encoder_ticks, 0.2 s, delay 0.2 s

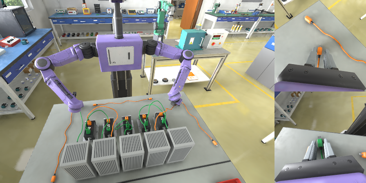R joints 78 70 64 108 -46 -124 65, 261 -386 22, -69 -24 -68, -32 95 0, 27. L joints 73 70 78 105 -71 -117 27, 375 425 27, -32 41 -85, 79 61 0, 27. Torso joints 802. Base. Camera 1016 -43 787, -73 15 -66, 18 98 2
2930,2839,2779,3273,1527,636,2787,27,2878,2839,2935,3244,1236,713,2361,27,802,0,0,2048

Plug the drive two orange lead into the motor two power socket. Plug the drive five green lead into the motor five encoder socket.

2927,2832,2774,3264,1533,633,2788,27,2876,2836,2929,3241,1230,711,2365,27,802,0,0,2048
